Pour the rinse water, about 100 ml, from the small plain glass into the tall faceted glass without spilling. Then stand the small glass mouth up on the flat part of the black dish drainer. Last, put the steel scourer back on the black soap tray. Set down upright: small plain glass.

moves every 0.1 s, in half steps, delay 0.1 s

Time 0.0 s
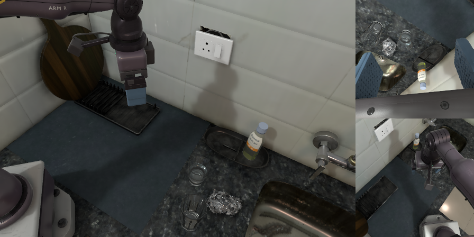C548 R483592353500600500473500596094e420535313

hold
R502504500498496501500
R504510501494492501500
R510522502485482503500
R516536502476470505500
R522546501470462505500
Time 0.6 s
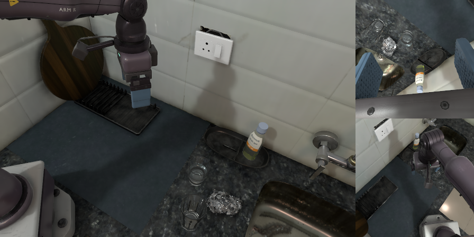C548 R485596353499600492463507593094e423535315

R524550502466456504500
R526550502466456506500
R526550502466456506500
R526550502464456506500
R526550502464456506500
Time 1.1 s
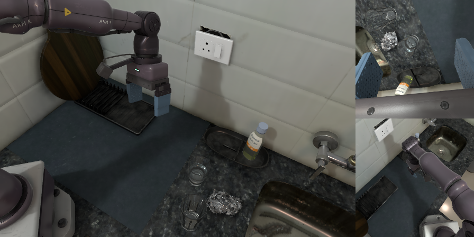C548 R491608354502593463432528568094e435541325

R528550503466454506500
R529550501466454506500
R529550501466456506500
R531548501466456504500
R531548501466456504500
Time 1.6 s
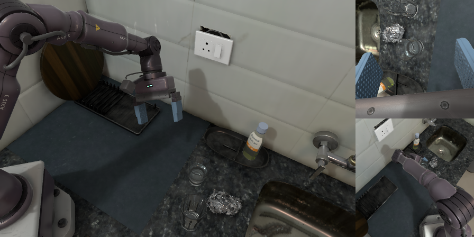C548 R500624354521574437409539515094e444549337

R531548501464456506500
R531548499464456506500
R531550501466456506500
R531550499466454506500
R531548499466454506500
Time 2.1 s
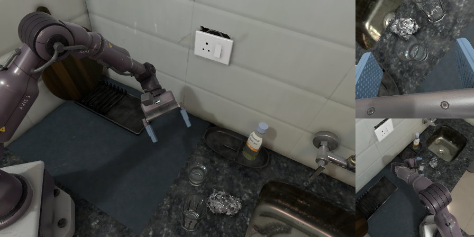C548 R508637354547553429412530464094e448559347

R532548497466456506500
R530548497466456506500
R528544494470460505500
R524536494474466504500
R517526496481474504500
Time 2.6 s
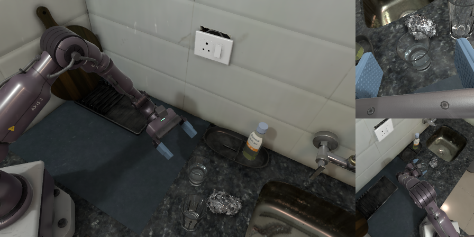C548 R516649353570536438431510428094e451569354

R511516497487484503500
R505510497494492501500
hold
R500500500500500500500
hold
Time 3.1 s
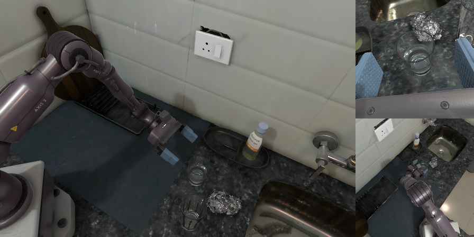C548 R519654353578531445442500418094e452573356

hold
R502506499
R507518498
R514538491
R522558487
R527568482
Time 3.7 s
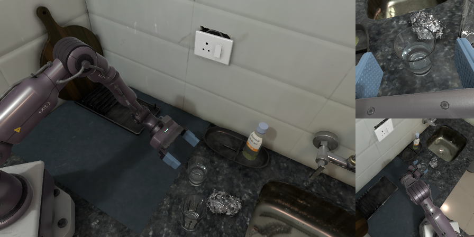C548 R520658352578531445442500418094e454577357

R531568481500500500496
R532558479
R528544480500498500496
R522528485
R517516490500500500496
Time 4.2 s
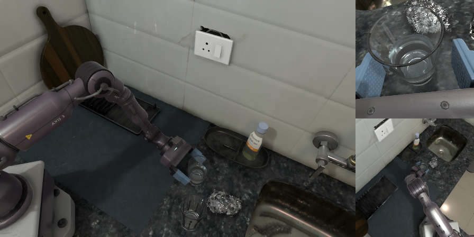C548 R529675346578531445443500418087e461592358

R510506494
hold
hold
R500500500500500500496
hold
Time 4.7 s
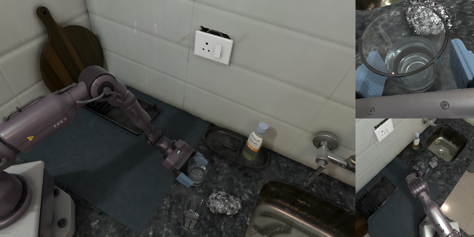C548 R531676345578531445442500418079e462594357

R500500500500500500496
hold
R500500500500500500496
hold
R500500500500500500496
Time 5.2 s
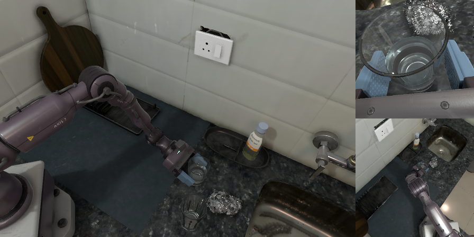C548 R531676345578531445442500418071e462594357

hold
R500500500500500500496
hold
R500500500500500500496
hold
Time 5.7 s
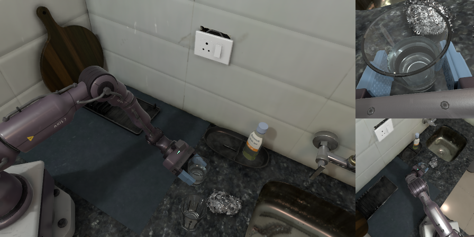C548 R531676345578531445442500418063e462594357

hold
hold
R500490500500500500506
R500478500
R504458499
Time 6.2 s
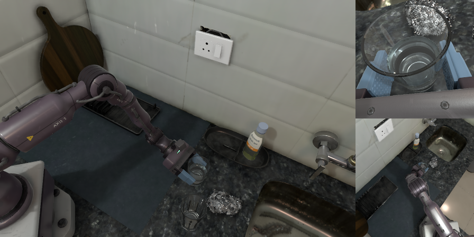C548 R531675345578531445442500418063e462594357

R511438497500502500500
R523424489502508500500
R535422484505510497500
R538438480513508489500
R533460475521508480500
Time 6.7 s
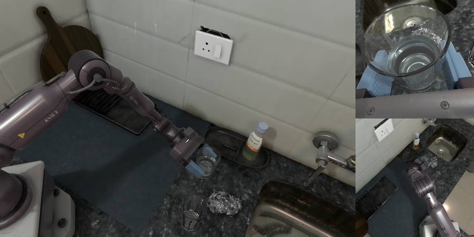C548 R536659343575531442439502421063e461581353

R526480467526506477500e511488478
R519494463526504477500
R508502465523502481500
R501506469518502486500
R496508474511502490500
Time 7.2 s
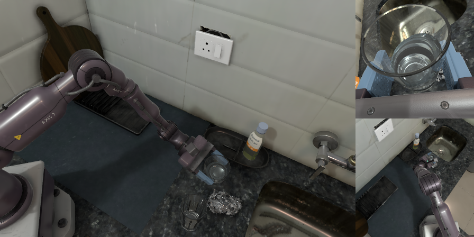C548 R542654333579530446438533428063e463578348

R494506482
R496504491500500498500
hold
R500500500
hold
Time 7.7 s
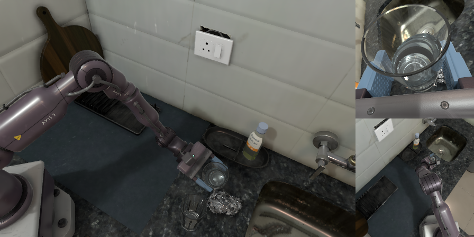C548 R541655330579528446439537430063e464578347

hold
R498498500503500497500
R495494495508500494500
R492490490513500489500
R489488487518500484500
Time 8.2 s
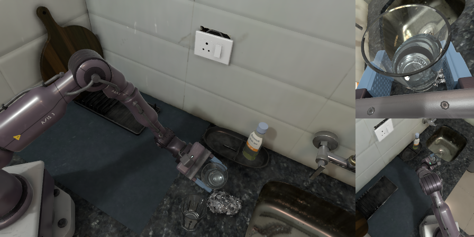C548 R541655329580528447440541431063e463577347

R485484484524500479500
R486482482526500477500
R488482483524500479500
R489484485521500480500
R492486490518500484500
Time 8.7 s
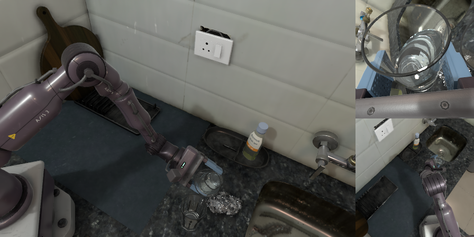C548 R537651325585523453451566443063e462572345

R495488495516500485500
R497492497515502489500
R499494498513500489500
R499496498511500488500
R498498500511500490500
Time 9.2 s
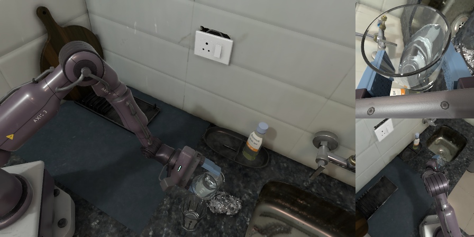C548 R536648323588519457461580454063e462571344

R498498500513500491500
R500498498513500489500
R500498500513500489500
R500496500513500489500
R498496500511500490500
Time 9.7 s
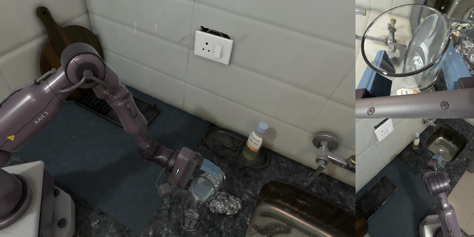C548 R535648323590515458469588464063e463571343

R498498500511500490500
R499498498513500489500
R499496498513500489500
R499496498511500488500
R499496498511500488500
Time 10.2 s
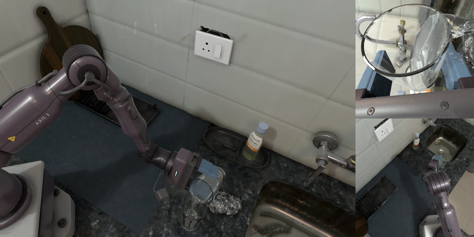C548 R535647323591510460479594475063e463572343

R499496498513500489500
R499496498515500489500
R497494497513500489500
R497494497513500487500
R497496495515500487500
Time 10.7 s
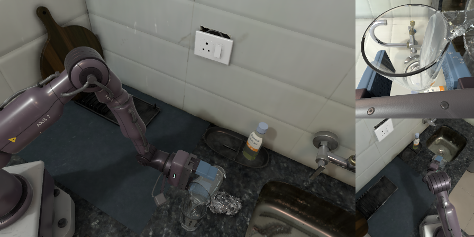C548 R534646322592505461489599487063e464572342

R497496495518500486500
R495494495518500484500
R494494492521500482500
R492492490521500480500
R492494492521500480500
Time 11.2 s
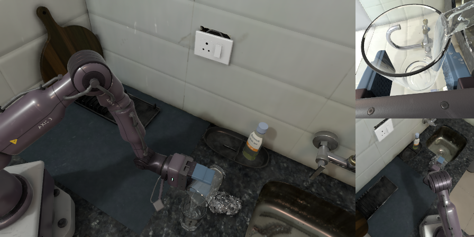C548 R533644320592498461505600506063e466573341

R493496494518500486500
R497496495511500490500
R499498498505500495500
hold
hold
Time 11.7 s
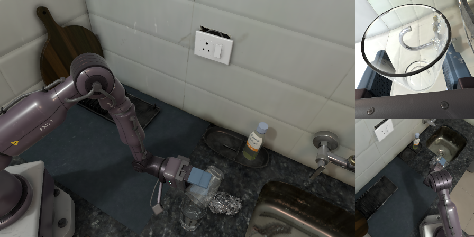C548 R532644319592493461515597517063e467574340

hold
hold
hold
hold
hold
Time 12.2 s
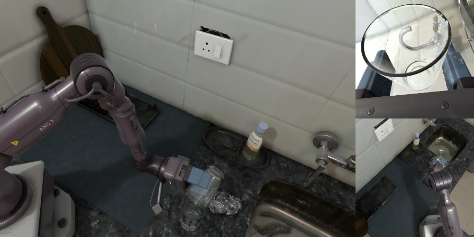C548 R532644319592493461515597517063e467574340

hold
hold
hold
hold
hold
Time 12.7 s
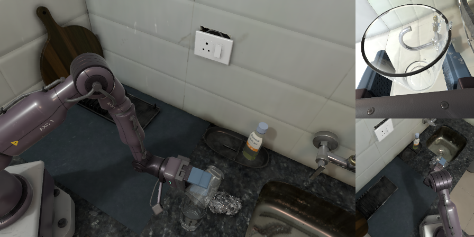C548 R532643319592493461515597517063e467574340

hold
hold
hold
hold
hold
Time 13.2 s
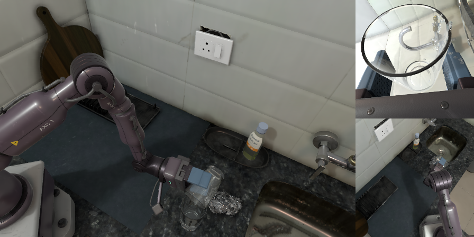C548 R532643319592493461514597517063e467574340

hold
hold
hold
hold
hold
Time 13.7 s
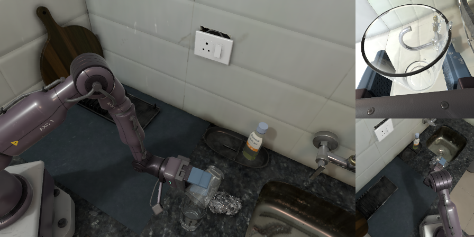C548 R532643319592493461514597517063e467574340

hold
hold
hold
hold
hold
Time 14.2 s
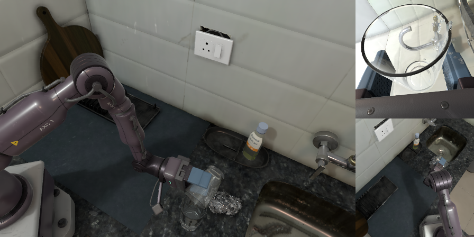C548 R532643319592493461514597517063e467574340

hold
hold
hold
hold
hold
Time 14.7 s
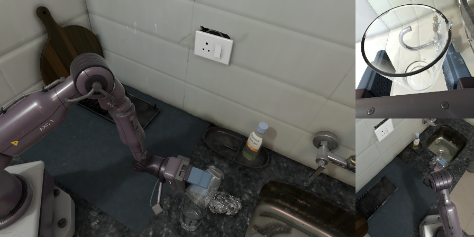C548 R532643319592493461514597517063e467574340

hold
hold
hold
hold
hold
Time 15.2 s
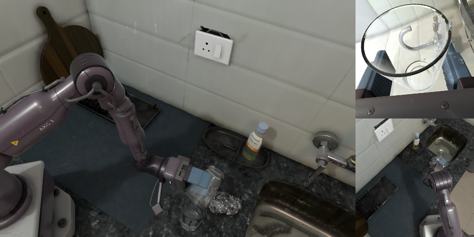C548 R532643319592493461514597517063e467574340

hold
hold
hold
hold
hold
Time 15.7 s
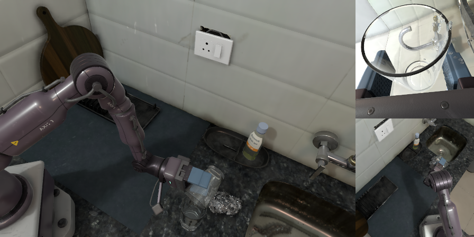C548 R532643319592493461514597517063e467574340

hold
hold
hold
hold
hold
